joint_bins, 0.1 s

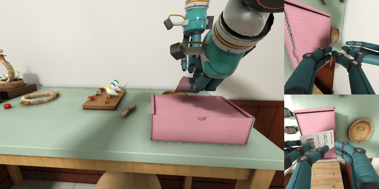R joints 116 39 -89 59 107 -86 43, 613 -102 172, 0 0 -100, 100 0 0, 13, tips 0 -15 145, 12 15 146, -12 15 146. L joints 121 19 -98 100 46 -85 -62, 533 -103 155, 82 0 -58, 58 0 82, 0, tips 0 7 146, 12 -7 147, -12 -7 147. Torso joints 442. Base. Head 5 19. Camera 197 8 223, 94 8 -32, 8 -100 0

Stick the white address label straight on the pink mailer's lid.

126 129 127 133 126 132 131 26 128 128 128 128 128 128 128 128 128 128 127 126 129 126 129 130 0 128 128 128 128 128 128 128 128 128 127 128 128 128 128 128
